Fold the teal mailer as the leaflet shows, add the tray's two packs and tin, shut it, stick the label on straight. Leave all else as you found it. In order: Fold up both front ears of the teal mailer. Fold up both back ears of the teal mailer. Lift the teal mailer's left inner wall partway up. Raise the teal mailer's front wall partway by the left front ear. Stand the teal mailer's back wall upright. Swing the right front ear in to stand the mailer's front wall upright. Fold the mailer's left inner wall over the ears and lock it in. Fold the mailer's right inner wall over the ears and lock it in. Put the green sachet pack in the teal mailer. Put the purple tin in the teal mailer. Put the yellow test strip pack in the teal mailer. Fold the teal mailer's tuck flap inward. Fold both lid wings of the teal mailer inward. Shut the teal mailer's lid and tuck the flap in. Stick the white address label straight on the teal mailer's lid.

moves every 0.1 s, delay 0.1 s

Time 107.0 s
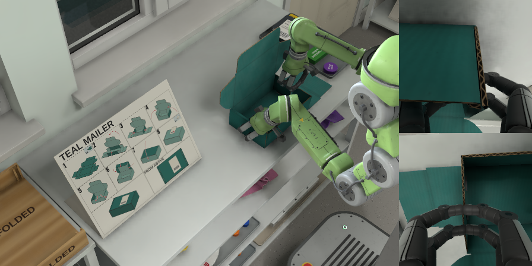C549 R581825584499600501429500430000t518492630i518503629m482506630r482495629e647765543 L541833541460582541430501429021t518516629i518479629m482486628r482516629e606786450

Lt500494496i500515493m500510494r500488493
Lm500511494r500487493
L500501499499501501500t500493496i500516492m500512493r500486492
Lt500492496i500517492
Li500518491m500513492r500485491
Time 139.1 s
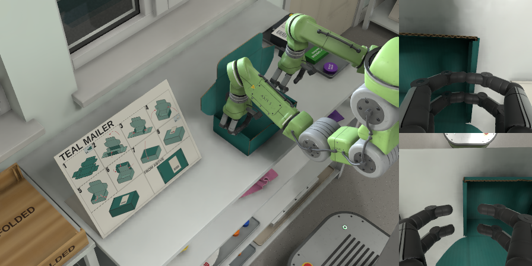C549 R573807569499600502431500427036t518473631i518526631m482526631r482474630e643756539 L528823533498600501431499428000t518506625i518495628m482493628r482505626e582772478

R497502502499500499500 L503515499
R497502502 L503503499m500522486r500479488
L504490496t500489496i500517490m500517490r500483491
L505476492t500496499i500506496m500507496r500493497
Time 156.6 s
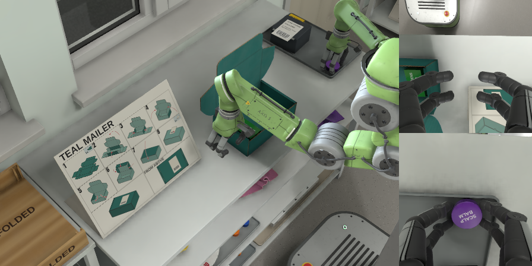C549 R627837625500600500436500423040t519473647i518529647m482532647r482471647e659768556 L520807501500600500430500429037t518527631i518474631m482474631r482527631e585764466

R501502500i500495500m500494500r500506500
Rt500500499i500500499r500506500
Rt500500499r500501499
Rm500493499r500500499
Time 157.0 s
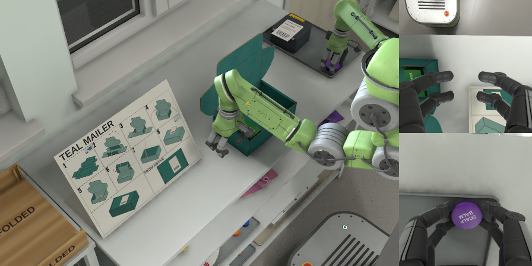C549 R627837626500600500436500423038t519475647i518529646m482532648r482474647e659768556 L520807501500600500430500429037t518527631i518474631m482474631r482527631e585764466

Rt500504499i500496499m500494498r500505498
Rt500507498i500490498m500489497r500511497
Rt500510497i500486497m500484496r500516496
R501492500i500485497
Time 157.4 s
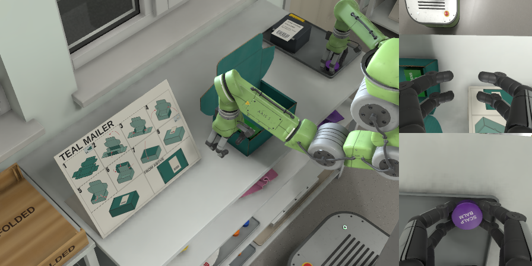C549 R627837626500600500436500423035t519477646i518528646m482530646r482475646e659768556 L520807501500600500430500429037t518527631i518474631m482474631r482527631e585764466

R501476499
R500460499
R500451498
R493450492
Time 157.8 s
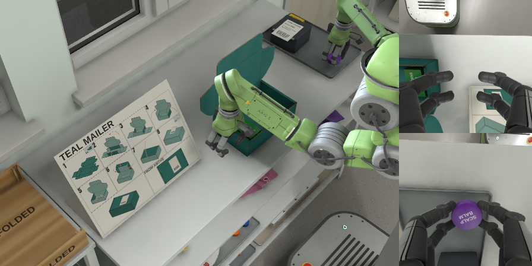C549 R627822625500600500436500424034t519477646i518528646m482529646r482475646e659763555 L520807501500600500430500429037t518527631i518474631m482474631r482527631e585764466

R482455481500501500500e495485494
R471469469499502500500e493493488
R461484459499503500500e492500485
R456495454499503500500e491504484
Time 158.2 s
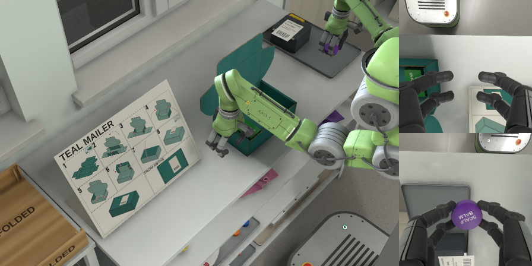C549 R615808614500600501433501425034t519477646i518528646m482529646r482475646e657759550 L520807501500600500430500429037t518527631i518474631m482474631r482527631e585764466

R455498452499503500500e490504486
R455498452499503500500e489499488
R454498452499503500500e487498490
R465499463e488502493 Le499499500
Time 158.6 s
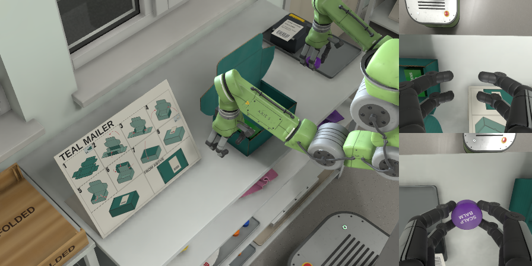C549 R595808593501600501430501429034t519477646i518528646m482529646r482475646e652760544 L520806501500600500430500429037t518527631i518474631m482474631r482527631e585765466

R484499482499501501500e494503498
R496499495
hold
hold
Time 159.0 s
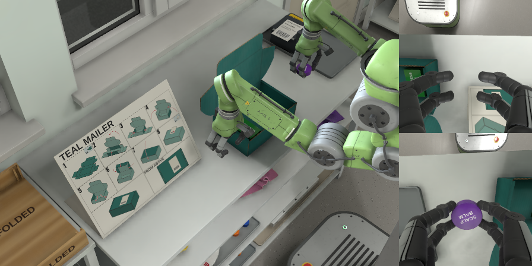C549 R591808589501600500429500429034t519477646i518528646m482529646r482475646e651761543 L520807501500600500430500429037t518527631i518474631m482474631r482527631e585764466

hold
R491500491500515500500 L507499510
R480500484500530500500 L514499521
R476499482500536500500 L517500526
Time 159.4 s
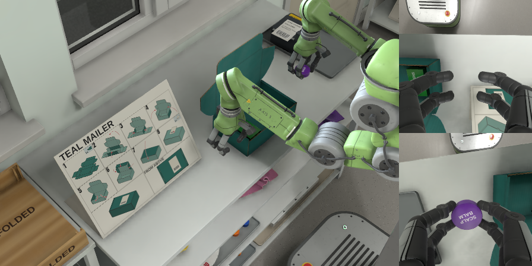C549 R586808586501600500416500446034t519477646i518528646m482529646r482475646e649759543 L523806506500600500430500429037t518527631i518474631m482474631r482527631e586764467

R476499481500536500500 L516500524
R477500481500536500500 L510500514
R477499482501536501500 L504499504
R477499482501536501500
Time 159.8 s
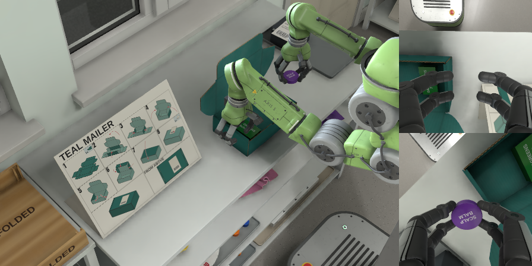C549 R576808578501600500400501498034t519477646i518528646m482529646r482475646e643754542 L527807512500600499430500429037t518527631i518474631m482474631r482527631e587763468

R476499481500536501500 L501499499
R476500481500536501500
R477501482500535501500
R480505484500532501500
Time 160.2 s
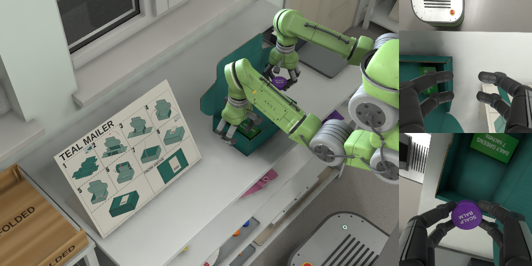C549 R565808570501600500413500550034t519477646i518528646m482529646r482475646e636750541 L527807512500600500430500429037t518527631i518474631m482474631r482527631e587763468

R483512486500527501500
R490529491500516500500
R497544497500506500500
R501550500
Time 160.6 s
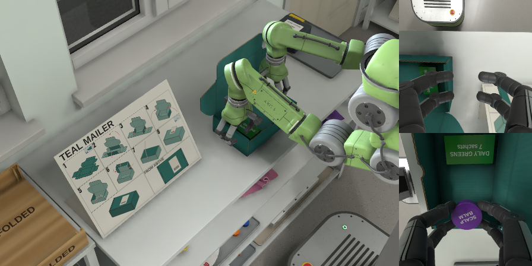C549 R559821566502600500430501571034t519477646i518528646m482529646r482475646e632753541 L527807512500600500430500429037t518527631i518474631m482474631r482527631e587763468

R502546500
R503536500
R502524501t499507498i500489497m500490498r500511497
R501511501t500502499i500496499m500497499r500504499
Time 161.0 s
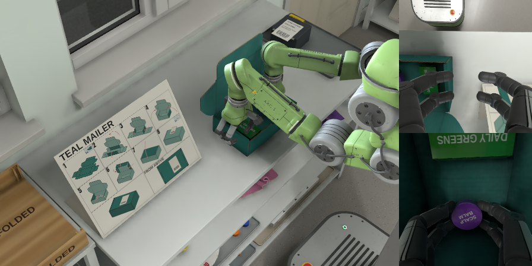C549 R560837566501600500430501571034t519477646i518528646m482529646r482475646e631759541 L527807512500600500430500429037t518527631i518474631m482474631r482527631e587763468

R501502500500500501500t500499500i500501500m500501500r500499500
Rt500499500i500501500m500501500r500499500
Rt500498500i500502500m500502500r500498500
Rt500498500i500502500m500502500r500498500
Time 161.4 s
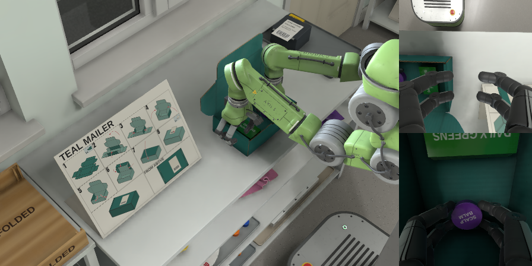C549 R560837566500600500430500571038t519475646i518530646m482531646r482473646e631760541 L527807512500600500430500429037t518527631i518474631m482474631r482527631e587763468

Rt500493500i500506500m500506500r500493500
Rt500491500i500509500m500510500r500490500
Ri500510500m500510500r500489500
Ri500508500m500508500r500492500
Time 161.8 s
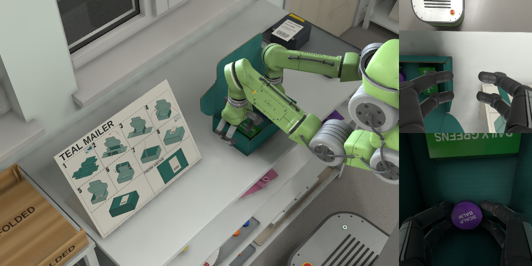C549 R560837566500600500430500571054t519466646i518537646m482539646r482465646e631760541 L527807512500600500430500429037t518527631i518474631m482474631r482527631e587763468

Rm500506500r500495500
Ri500504501
Rt500499500i500502501m500502501
Ri500501501m500499501r500501501
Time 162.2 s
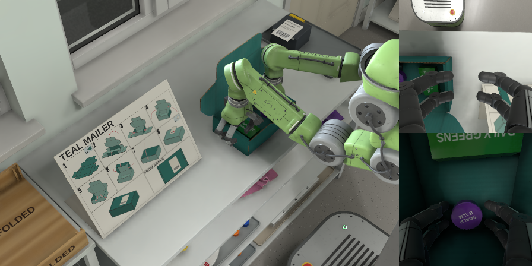C549 R560837566500600500430500571060t519465646i518541646m482544646r482460646e631760541 L527807512500600500430500429037t518527631i518474631m482474631r482527631e587763468

R501498500m500495500r500503500
R502486500i500499500m500493500r500504500
R501470500i500497500
R501458500i500495500m500496500
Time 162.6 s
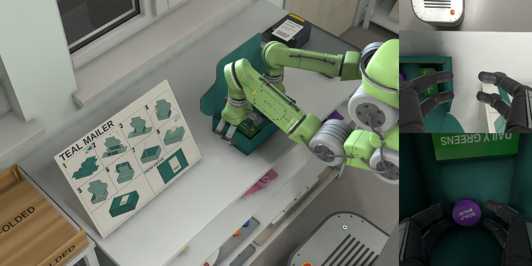C549 R560831566500600500430500571059t519465646i518540647m482538647r482464646e632757541 L527807512500600500430500429037t518527631i518474631m482474631r482527631e587763468

R502452499t500501500i500498500m500498500r500502500
R505451502500497500500t500499500i500497500r500500501
R511457505500492499500t500497500i500500499m500501500r500498500
R523471513500482499500i500501500
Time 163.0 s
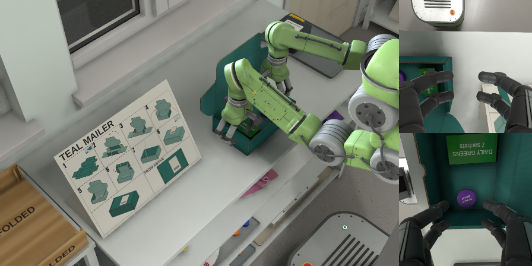C549 R562811567500600500426500567057t519464646i518537647m482537647r482464647e635749540 L527807512500600500430500429037t518527631i518474631m482474631r482527631e587763468

R534487520499472499500t500497501m500502500r500497500
R541496523499467499500t500497500i500503500m500503500r500497500
R543499523500466500500m500503500r500497500
R543499523500466500500t500497500i500504500m500504500r500496500
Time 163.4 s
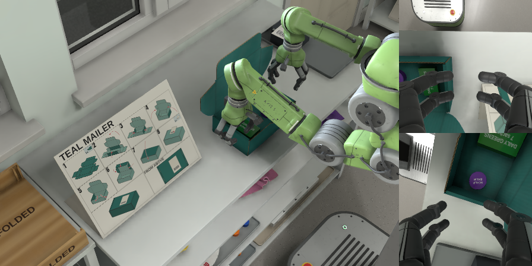C549 R578807576499600500404500527064t519460646i518540647m482539647r482461647e646752540 L527807512501600500430500429037t518527631i518474631m482474631r482527631e587763468

R542499523500466499500
R541500524500466499500t500496500i500504500m500504500r500496500
R541500524500466499500t500498500i500502500
R542499523501466499500t500496500i500504500m500504500r500496500
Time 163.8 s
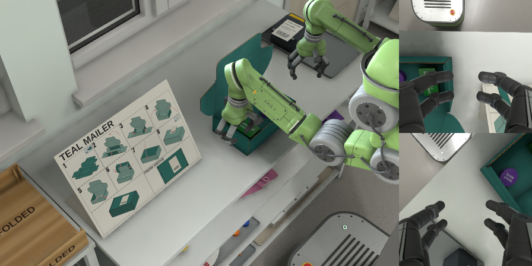C549 R596807587500600500403499476071t519456647i518544647m482543647r482457647e656757540 L527807512500600500430500429037t518527631i518474631m482474631r482527631e587763468

R542499522501467499500i500503500
R542499523500467499500t500495500i500505500m500505500r500495500
R538499522500468499500
R524499513500480499500
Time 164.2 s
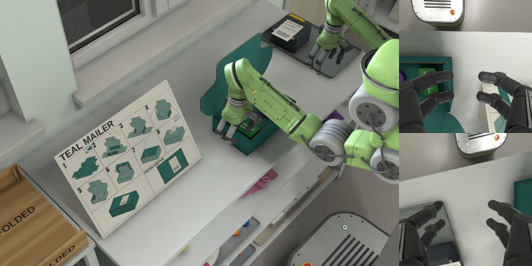C549 R613807596500600500426500433080t519452647i518548647m482548647r482452647e662760539 L527807512500600500430500429037t518527631i518474631m482474631r482527631e587763468

hold
hold
R500500499501500500500
hold
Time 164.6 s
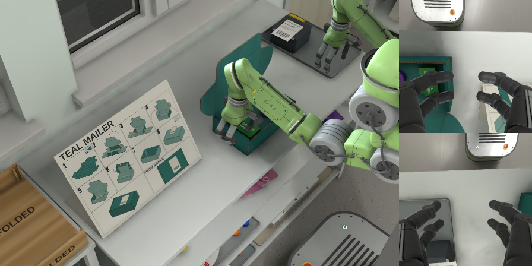C549 R615807598500600500430500428081t519451647i518549647m482549647r482451647e662761539 L527807512500600500430500429037t518527631i518474631m482474631r482527631e587763468

hold
hold
hold
L500500500
L499500500
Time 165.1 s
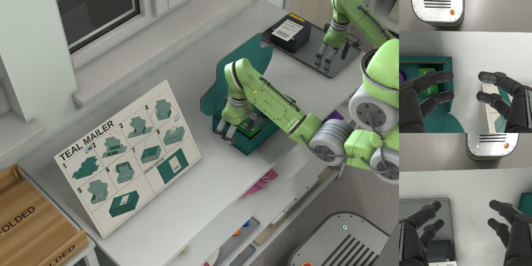C549 R615807598500600500430500428082t519451647i518549647m482549647r482451647e662761539 L527807512500600500430500429037t518527631i518474631m482474631r482527631e587763468

hold
hold
hold
B499498503
B497493510
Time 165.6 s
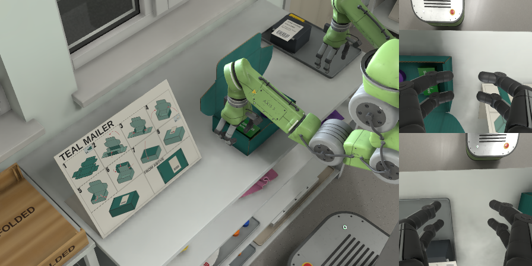C549 R615807598500600500430500428082t519451647i518549647m482549647r482451647e662761539 L527807512500600500430500429037t518527631i518474631m482474631r482527631e587763468

B494486522
B491478533
B489470544
B487464552
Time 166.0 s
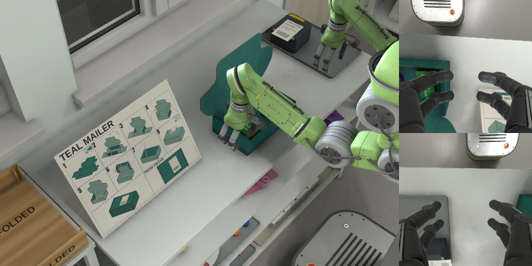C549 R613807597501600500436501423082t519451647i518549647m482549647r482451647e665761544 L531807505501600500436500424037t518527631i518474631m482474631r482527631e597763466

B485458561
B484454567
B483451573
B482449576
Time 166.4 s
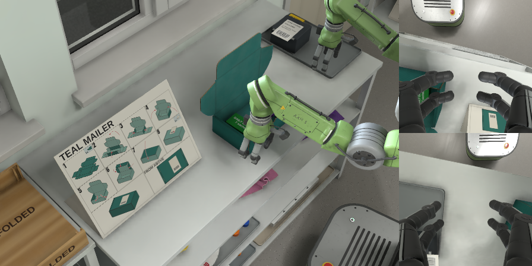C549 R609807597500600500452500412082t519451647i518549647m482549647r482451647e670761555 L546807492500600500451500413037t518527631i518474631m482474631r482527631e618763465

B482447578
B482447577
B482448576
B483451572
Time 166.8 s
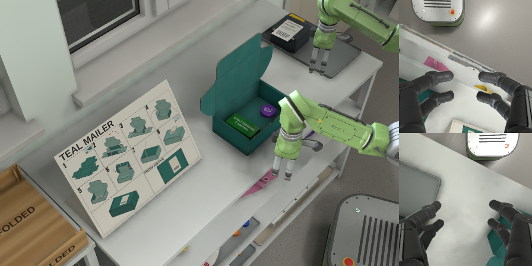C549 R603807596500600500474500404082t519451647i518549647m482549647r482451647e673761569 L567807478500600500473500404037t518527631i518474631m482474631r482527631e644763470

B485455566
B486460559
B487465551
B489472542
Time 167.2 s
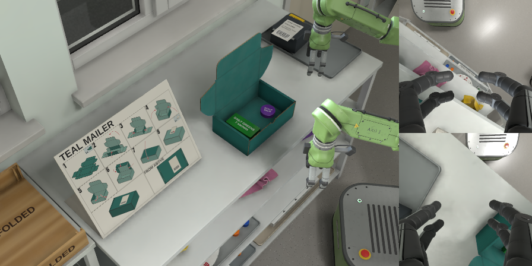C549 R599807594500600500493500400082t519451647i518549647m482549647r482451647e672761581 L586806472500600500492500400037t518527631i518474631m482474631r482527631e662763478

B492479532
B494486521
B497494510
hold
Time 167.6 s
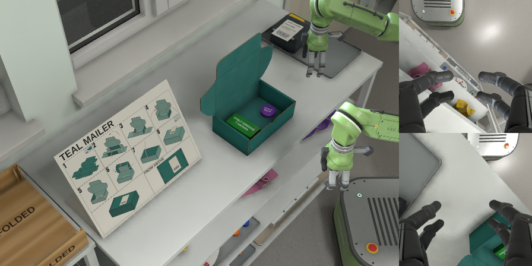C549 R597807593500600500502500400082t519451647i518549647m482549647r482451647e672761585 L595807470500600500501500400037t518527631i518474631m482474631r482527631e669763481

hold
hold
hold
hold
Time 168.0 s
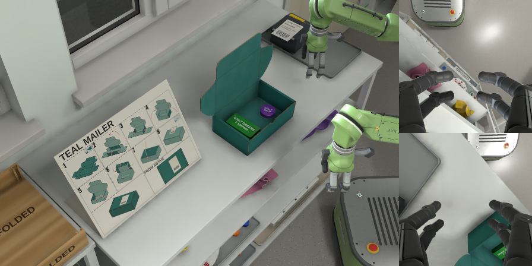C549 R597807592500600500502500400082t519451647i518549647m482549647r482451647e672761584 L595807469501600500501500400037t518527631i518474631m482474631r482527631e669763481

hold
hold
hold
R502500519500513500500e497506504 Le499499500
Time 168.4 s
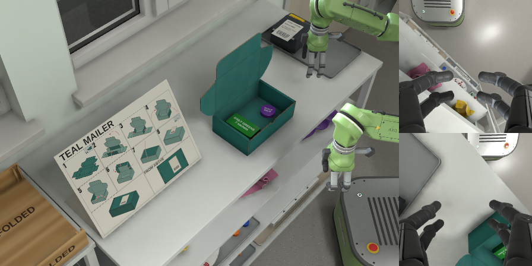C549 R597807592500600500502500400082t519451647i518549647m482549647r482451647e672761584 L595807470500600500501500400037t518527631i518474631m482474631r482527631e669763481

R503501539500526500500
R503502547500531500500
R503502548500531500500
R503502547500530501500
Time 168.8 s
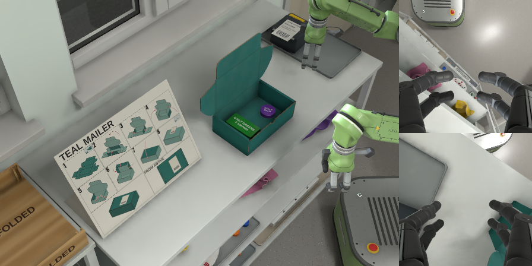C549 R598808608501600500465500406082t519451647i518549647m482549647r482451647e670761589 L595807469500600500501500400037t518527631i518474631m482474631r482527631e669763481

R504502546501530500500
R504502546501531500500
R503501546501531500500
R503501547501531500500
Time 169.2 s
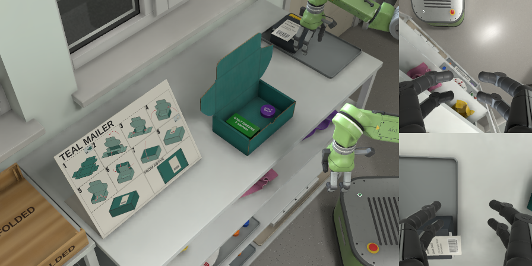C549 R599809629500600499427500432082t519451647i518549647m482549647r482451647e665760595 L595807470500600500501500400037t518527631i518474631m482474631r482527631e669763481

R503502546501530501500
R504502546501530501500
R503501546501531500500
R503501546501530500500
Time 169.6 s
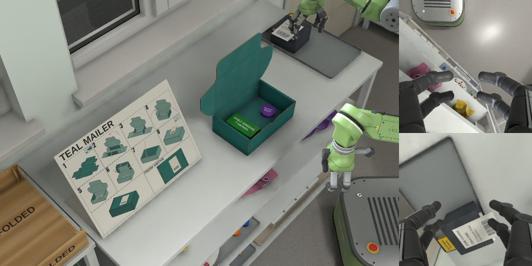C549 R600810649500600499404500472082t519451647i518549647m482549647r482451647e660757605 L595807470500600500501500400037t518527631i518474631m482474631r482527631e669763481

R503502546501530500500
R503502546501530500500
R502501545502531501500
R502501546502531501500
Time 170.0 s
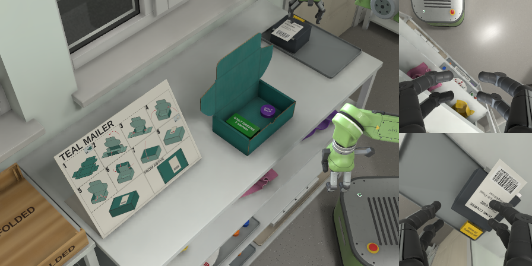C549 R602811670501600499402501518082t519451647i518549647m482549647r482451647e655753617 L595807470500600500501500400037t518527631i518474631m482474631r482527631e669763481

R503501546501530500500
R503501546501530500500
R502501542501528501500
R501499525501518501500
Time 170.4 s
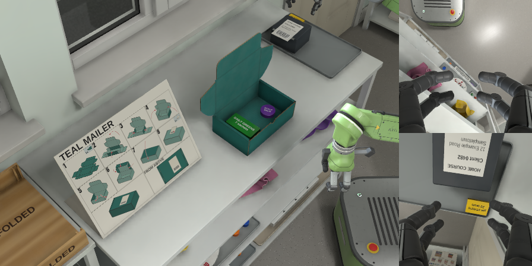C549 R603812690501600499420501560082t519451647i518549647m482549647r482451647e650746632 L595807470500600500501500400037t518527631i518474631m482474631r482527631e669763481

R500498508
hold
hold
R501499498501500500500
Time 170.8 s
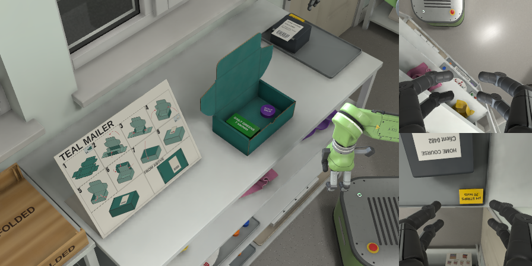C549 R603812695500600499427500568082t519451647i518549647m482549647r482451647e649745633 L595807470500600500501500400037t518527631i518474631m482474631r482527631e669763481

hold
R497510500
R492527501
R490537502500499500500
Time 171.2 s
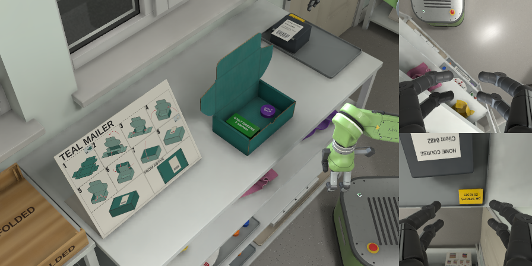C549 R602816695500600500427500569082t519451647i518549647m482549647r482451647e648747634 L595807470500600500501500400037t518527631i518474631m482474631r482527631e669763481

R490538502
R493533502
R497526500
R501516498
